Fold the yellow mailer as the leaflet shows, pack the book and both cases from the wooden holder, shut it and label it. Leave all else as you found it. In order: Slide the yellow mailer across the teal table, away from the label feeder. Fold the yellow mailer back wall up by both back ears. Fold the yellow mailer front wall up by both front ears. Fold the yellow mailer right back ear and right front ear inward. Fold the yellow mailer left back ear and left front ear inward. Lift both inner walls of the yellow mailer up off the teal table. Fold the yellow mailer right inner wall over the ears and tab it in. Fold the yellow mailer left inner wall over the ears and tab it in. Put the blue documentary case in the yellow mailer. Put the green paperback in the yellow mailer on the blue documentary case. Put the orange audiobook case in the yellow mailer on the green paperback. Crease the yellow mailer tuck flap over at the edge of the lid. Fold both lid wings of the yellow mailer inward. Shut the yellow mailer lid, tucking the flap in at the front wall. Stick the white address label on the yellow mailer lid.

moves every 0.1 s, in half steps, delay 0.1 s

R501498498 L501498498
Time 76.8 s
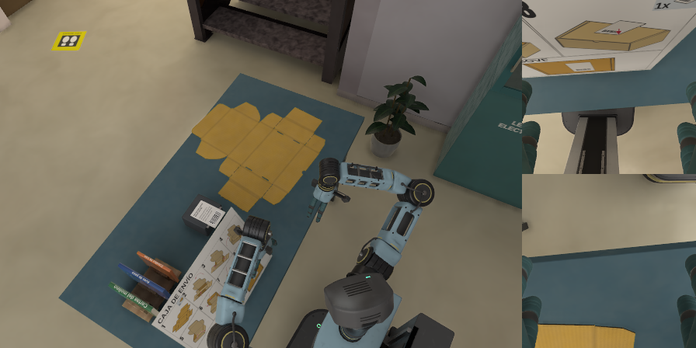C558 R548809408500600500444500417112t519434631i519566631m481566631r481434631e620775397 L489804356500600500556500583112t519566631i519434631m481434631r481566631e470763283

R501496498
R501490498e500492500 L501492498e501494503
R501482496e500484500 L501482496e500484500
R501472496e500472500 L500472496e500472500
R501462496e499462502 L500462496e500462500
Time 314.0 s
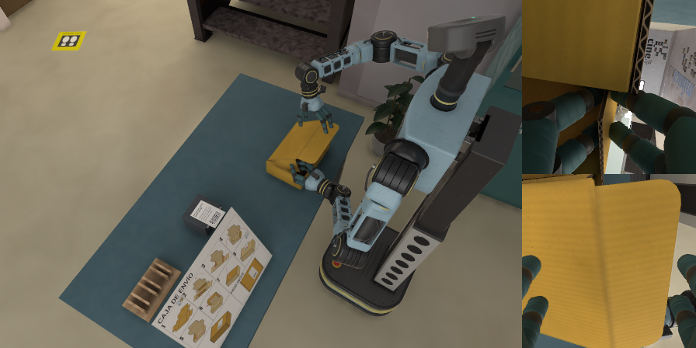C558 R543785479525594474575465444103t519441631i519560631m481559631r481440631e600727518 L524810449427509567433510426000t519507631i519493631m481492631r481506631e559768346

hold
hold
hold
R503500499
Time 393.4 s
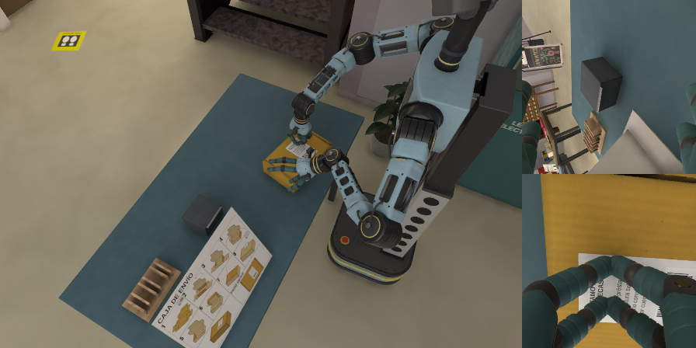C558 R528813485498600502578503438000t519497629i519506630m481503630r481494630e588734528 L509789425418557511555582485112t518566631i519434631m481434631r481566631e574737349

R487520495499508502500t500521487i500467476m500468476r500532477 L484488465
R498520499t500515491i500475484m500476484r500524485
R502518501t500509495i500484491m500485491r500515492 L500496496
R502518501t500502499i500494497m500494497r500505497
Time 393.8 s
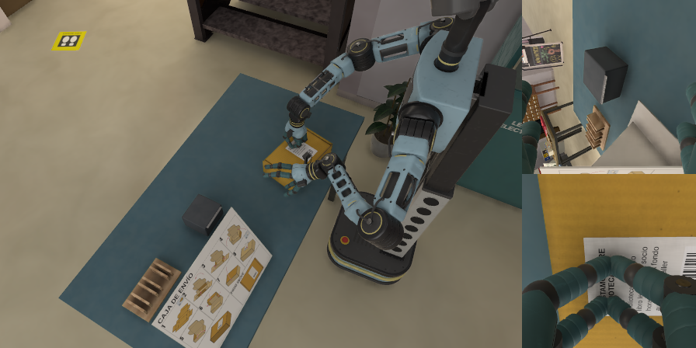C558 R526816485497600502576503435000t519496630i519506630m481504630r481494630e588735524 L507788421418556510555582485112t518566631i519434631m481434631r481566631e573730347

Rt500499500i500499499m500499499r500500499 L500500500
Rt500510495i500483491m500484491r500516491
Rt500520487i500469478m500470477r500531478
R501514503t500526482i500463470m500464469r500537470
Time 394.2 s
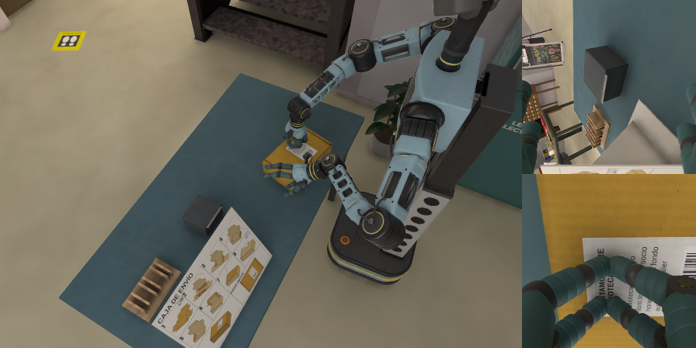C558 R526816484497600502576503435000t519496629i519506629m481503629r481493629e588735523 L507788420418556510555582485112t518566631i519434631m481434631r481566631e573730347

R501500503r500537471
R504488501t500525483i500463471m500464470
R516480492t500499502i500501502m500502502r500499502
R531478476r500500502
R544488466i500499502
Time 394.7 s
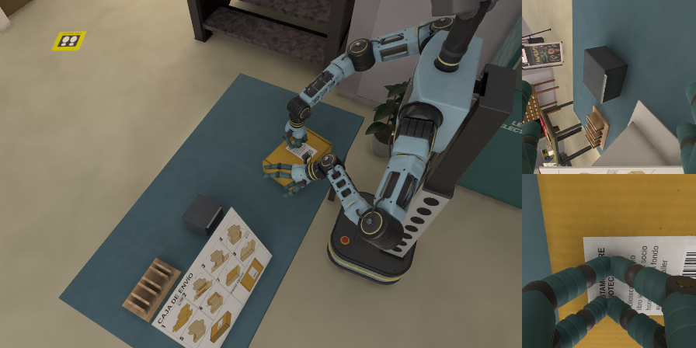C558 R527815484497600502576503435000t519495630i519507630m481505630r481492630e588735526 L506788420418557510555582485112t518566631i519434631m481434631r481566631e572730347

R547502463i500497500r500504500
R536516474t500512494i500481490m500481490r500519490e501506496
R521524485t500523486i500467476m500467476r500533477
R509524495t500524484i500465472m500464472r500535473
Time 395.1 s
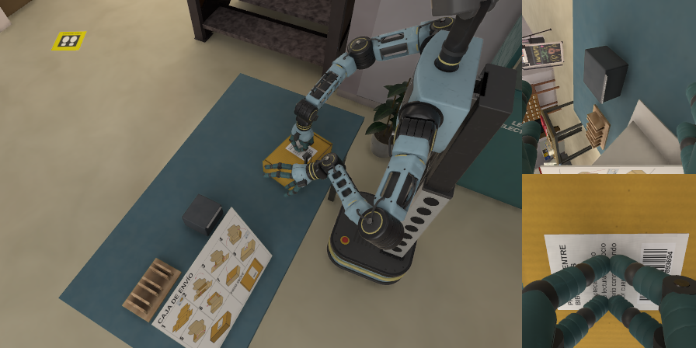C558 R533815478497600502576504435000t519495630i519506631m481505631r481494631e589735526 L506788420418556510555582485112t518566631i519434631m481434631r481566631e573730347

R504520500t500518489i500473481m500472480r500527481
R504518501t500511493i500482489m500481488r500518489
Rt500519487i500471478m500470477r500529478
Rt500525482i500464470m500464468r500537469
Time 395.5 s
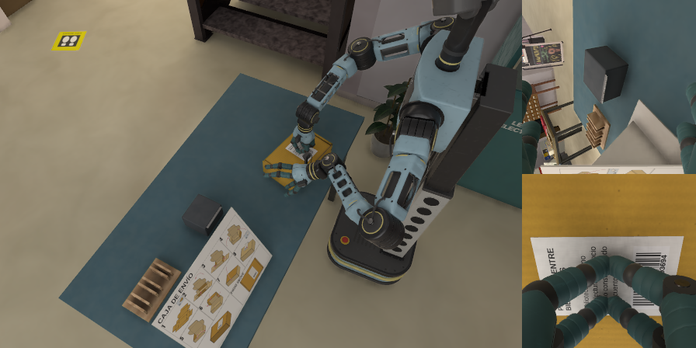C558 R534816478497600502576504435000t519495630i519505630m481504630r481494630e589736526 L507788420418556510555582485112t518566631i519434631m481434631r481566631e573730347

hold
R501502503t500526483m500464469
R504488500
R517482490t500526483i500463470m500463469r500538470
R531480476
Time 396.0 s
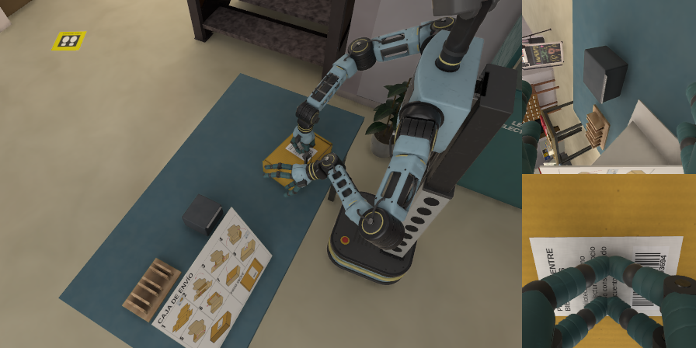C558 R534816478497600502576503435000t519496629i519505629m481503629r481494630e588735526 L506788420418557510555582485112t518566631i519434631m481434631r481566631e573730347

R546488467
R548502466
R536516474
R519524486t500523485i500466473m500466472r500534473
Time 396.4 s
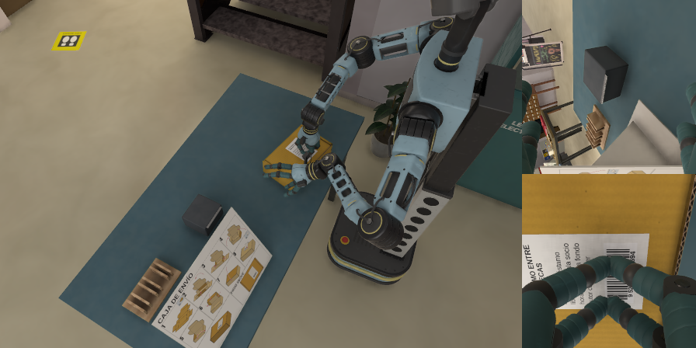C558 R540814473497600502576504435000t519496629i519505630m481503630r481494630e589736527 L506788420418556510555582485112t518566631i519434631m481434631r481566631e573730347

R507524494t500517490i500473481m500473481r500527481
R504520500t500511494i500481488m500481488r500519488
R504518501t500505498i500491495m500491495r500509495
Rt500499500i500501500m500500499r500500499
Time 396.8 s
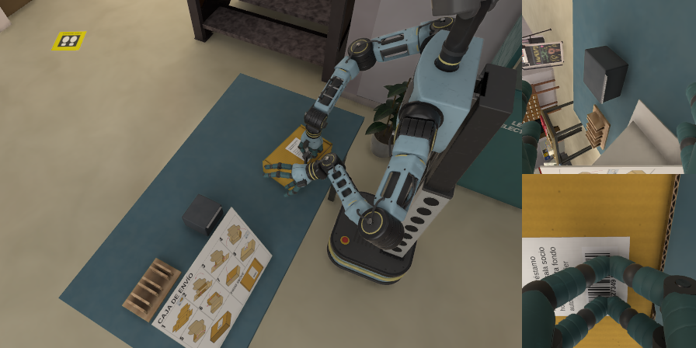C558 R541816471497600502576504435000t519495629i519505629m481503629r481493630e589737526 L507788420418556510555582485112t518566631i519434631m481434631r481566631e573730347

Rt500510495i500485492m500485491r500516491
Rt500520488i500471479m500471478r500530479
Rt500525483i500464471m500464470r500537471
R501516503t500525483
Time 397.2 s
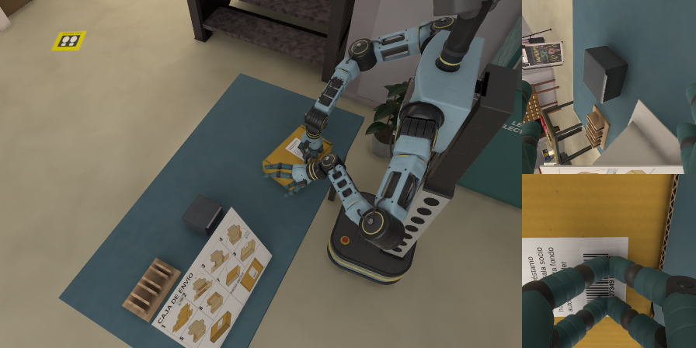C558 R541817471497600502576503435000t519496628i519505628m481503628r481494629e589737526 L507788420418556510555582485112t518566631i519434631m481434631r481566631e573730347

Rt500525484
Rm500465471
Ri500464472r500537472
Rm500464471
Rt500526484i500463472
hold
R501510503r500538471
R501498503i500463471
R505478509t500520489i500468479m500469478r500532479
R510454517t500490505i500500502m500501502r500501502e497472535
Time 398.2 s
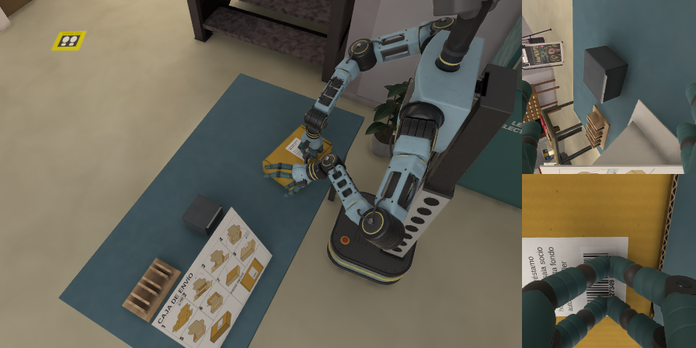C558 R541816471497600502576503435000t519496629i519505629m481503629r481494629e589737526 L506788420418556510555582485112t518566631i519434631m481434631r481566631e573730347

R519426533t500457506i500543506m500546506r500457506
R528410552t500447503i500560501m500561501r500442501
R535406568t500452497i500555498m500555498r500446498
R541414581t500473494
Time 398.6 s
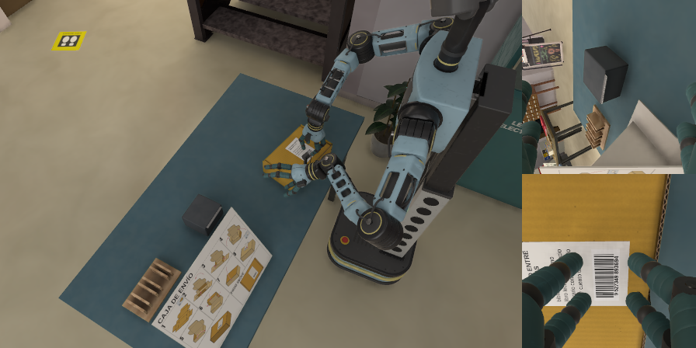C558 R544805477497600502576504435077t519453636i519545636m481545636r481455636e590730538 L506788420418556510555582485112t518566631i519434631m481434631r481566631e572730347

R546428590t500488496r500487496
R553444599
R556458607
R562470613e573470596
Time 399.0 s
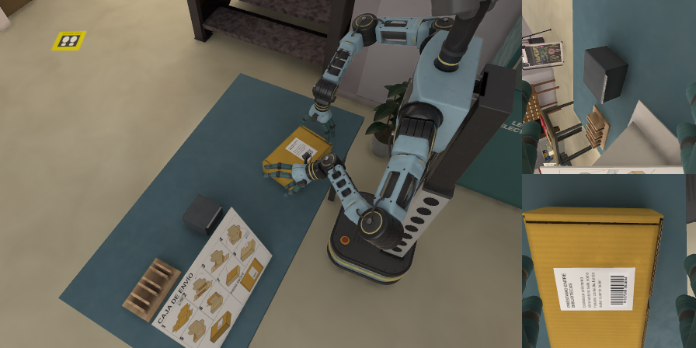C558 R551794491496600501576504435112t519435631i519566631m481565632r481434631e598725554 L506788420418556510555582485112t518566631i519434631m481434631r481566631e572730347

R563478616
R565482617
R562484609
R554486597
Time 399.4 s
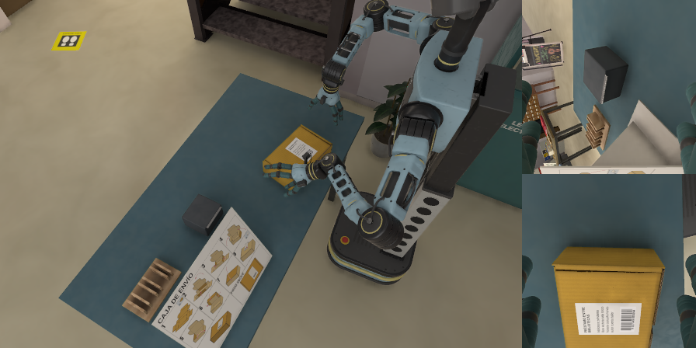C558 R559791507496600501576504435112t519435631i519566631m481565631r481434631e608721565 L506788421418556510555582485112t518566631i519434631m481434631r481566631e572729347

R540490572
R524494542
hold
hold
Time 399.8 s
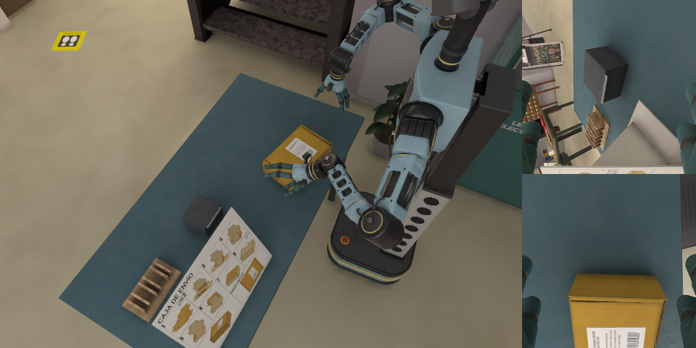C558 R566789520497600501576503435112t519435631i519566631m481565631r481434631e620719574 L506788421418556510555582485112t518566631i519434631m481434631r481566631e572730347

hold
hold
hold
hold
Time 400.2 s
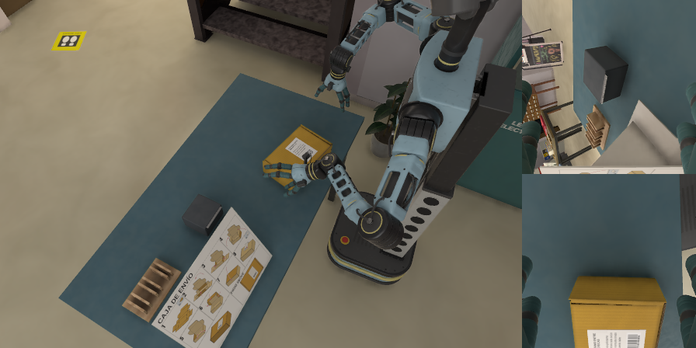C558 R567789521497600502576503435112t519435631i519566631m481565631r481434631e620719574 L506788421418556510555582485112t518566631i519434631m481434631r481566631e572730347

R504500501
R503500503
hold
hold
hold
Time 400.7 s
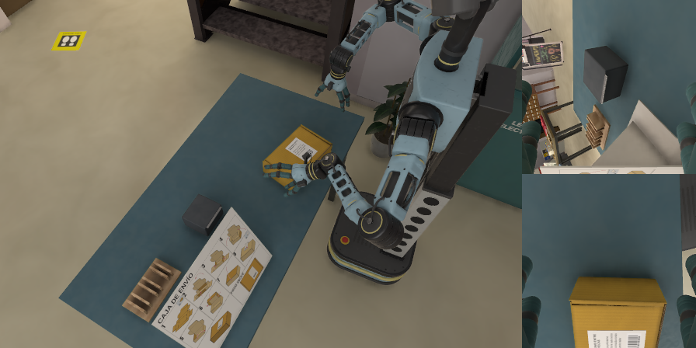C558 R567789521497600502576503435112t519435631i519566631m481565631r481434631e620719574 L506788421418556510555582485112t518566631i519434631m481434631r481566631e572730347

hold
hold
hold
hold
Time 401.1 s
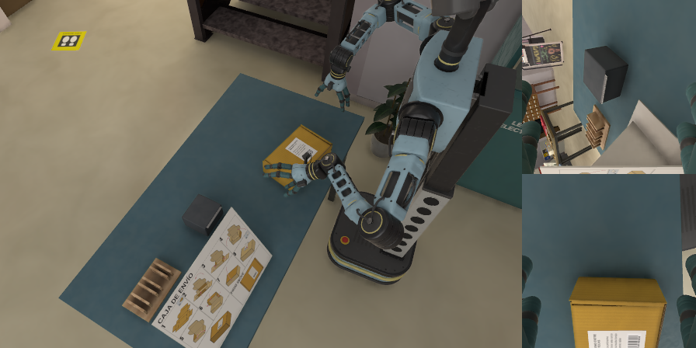C558 R567789521497600502576503435112t519435631i519566631m481565631r481434631e620719574 L506788421418556510555582485112t518566631i519434631m481434631r481566631e572730347

hold
hold
hold
hold
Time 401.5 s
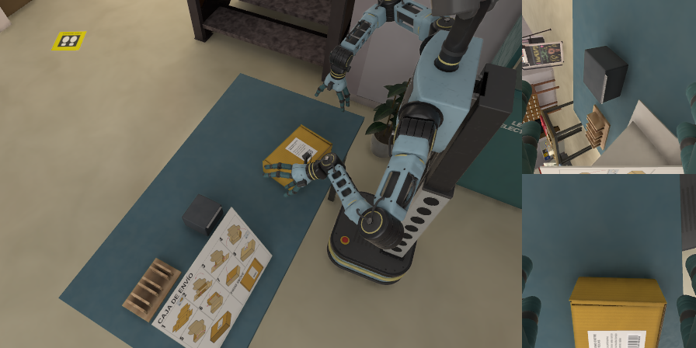C558 R567789521497600502576503435112t519435631i519566631m481565631r481434631e620719574 L506788421418556510555582485112t518566631i519434631m481434631r481566631e572730347

done
